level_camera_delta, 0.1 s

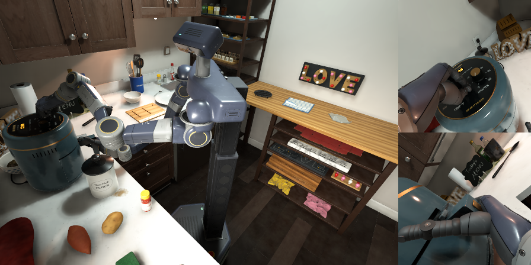R -586 692 851, -92 -1 -38, -38 0 92, 96, tips 101 -22 73, 21 106 124, 4 106 125, -12 107 122, -28 104 102. L -638 493 789, -28 96 5, 90 24 37, 0, tips 15 -52 119, 22 -48 124, 6 -49 122, -10 -43 55, -22 -42 50. Base. Camera 818, 3 56 83, 100 -5 0

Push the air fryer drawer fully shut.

R488501494500498499500t499502505i500500500r500500500l500500500 L498516501501500497500t504476485i496516492m498515492r500500500l501500501 B500500500
